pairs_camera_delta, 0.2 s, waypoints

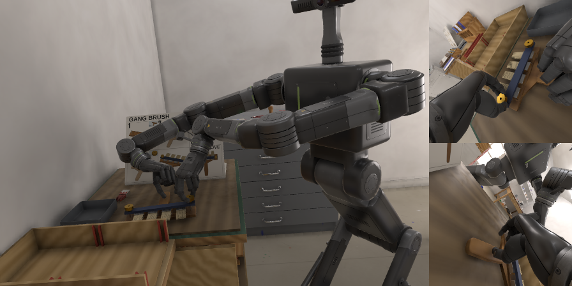R -157 173 1096, 32 93 -17, 90 -36 -25, 19, tips 15 24 124, 15 71 125, 6 43 74, -10 40 66, -22 39 60. L -81 167 991, 10 96 25, 58 -26 77, 17, tips 14 -30 124, 23 -60 125, 6 -64 126, -10 -43 56, -22 -42 51. Base. Camera 473, -10 -96 -25

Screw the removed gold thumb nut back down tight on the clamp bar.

R: position x=+1 y=+6 z=+2 rotation rx=+0.4 ry=+0.2 rz=-0.5 grip=+12 thumb thumb_x=+5 thumb_y=-11 thumb_z=+1 index index_x=+0 index_y=+0 index_z=+0 middle middle_x=+0 middle_y=+0 middle_z=+0 ring ring_x=+0 ring_y=+0 ring_z=+0 little little_x=+0 little_y=+0 little_z=+0 | L: position x=+2 y=+2 z=+2 rotation rx=+0.0 ry=+0.0 rz=-0.2 grip=-15 thumb thumb_x=+1 thumb_y=-17 thumb_z=-5 index index_x=-1 index_y=+5 index_z=-2 middle middle_x=-1 middle_y=+11 middle_z=-4 ring ring_x=+0 ring_y=+0 ring_z=+0 little little_x=+0 little_y=+0 little_z=+0 | base forward=+0 left=+0 turn_left=+0.0
